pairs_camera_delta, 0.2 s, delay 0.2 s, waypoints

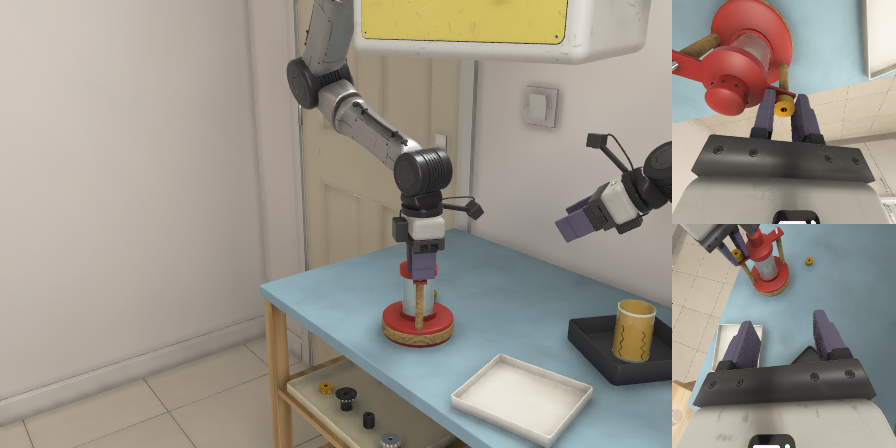R 390 -3 1063, -69 42 59, 51 -30 80, 66. L 147 77 1119, 2 94 33, 15 32 -94, 23. Base. Camera 598, -3 -94 -33

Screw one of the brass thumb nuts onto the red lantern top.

R: position x=+0 y=+0 z=+0 rotation rx=+0.0 ry=-0.2 rz=+0.0 | L: position x=+0 y=-1 z=+1 rotation rx=+0.2 ry=+8.0 rz=+2.8 grip=-8 | base forward=+0 left=+0 turn_left=+0.0
